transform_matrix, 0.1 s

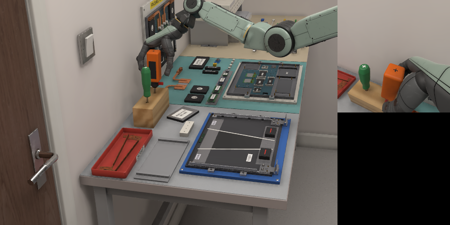R 722 -451 140, 16 36 -92, 91 -41 0, 64, tips 20 15 149, 31 98 150, 8 98 150, -13 48 80. Base. Camera 883 1237 753, -11 -90 -42, -99 14 -5
matrix: 0.373 0.914 0.159 0.722 0.840 -0.406 0.361 -0.451 0.395 -0.001 -0.919 0.140; gripper: 0.064; thumb: 0.020 0.015 0.149; index: 0.031 0.098 0.150; middle: 0.008 0.098 0.150; ring: -0.013 0.048 0.080
base: 0.000 0.000 0.000

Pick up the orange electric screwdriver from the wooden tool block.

matrix: 0.386 0.917 0.097 0.725 0.889 -0.398 0.225 -0.449 0.245 -0.001 -0.969 0.148; gripper: 0.058; thumb: 0.020 0.018 0.149; index: 0.031 0.094 0.150; middle: 0.008 0.094 0.150; ring: -0.013 0.048 0.081
